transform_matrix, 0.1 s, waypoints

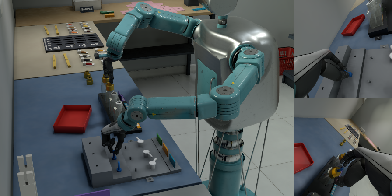R 552 -125 166, 0 0 -100, 0 -100 0, 46, tips 14 16 124, 24 77 125, 6 77 125. L 629 288 60, 0 0 -100, -76 65 0, 0, tips 15 -37 125, 16 -56 126, 7 -44 69. Base. Camera 861 1461 839, -26 -86 -43, -96 29 0
right matrix: 1.000 0.003 -0.002 0.552 0.003 -1.000 -0.001 -0.125 -0.002 0.001 -1.000 0.166; gripper: 0.046; thumb: 0.014 0.016 0.124; index: 0.024 0.077 0.125; middle: 0.006 0.077 0.125
left matrix: -0.646 -0.763 0.003 0.629 -0.763 0.646 0.000 0.288 -0.002 -0.003 -1.000 0.060; gripper: 0.000; thumb: 0.015 -0.037 0.125; index: 0.016 -0.056 0.126; middle: 0.007 -0.044 0.069
base: 0.000 0.000 0.000

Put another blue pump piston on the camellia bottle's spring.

right matrix: 1.000 0.004 -0.005 0.555 0.004 -1.000 -0.005 -0.148 -0.005 0.005 -1.000 0.218; middle: 0.006 0.078 0.125
left matrix: -0.646 -0.764 0.003 0.629 -0.764 0.646 0.000 0.286 -0.002 -0.003 -1.000 0.084; thumb: 0.015 -0.045 0.123; index: 0.017 -0.049 0.124; middle: 0.007 -0.044 0.066
base: 0.001 0.001 -0.001
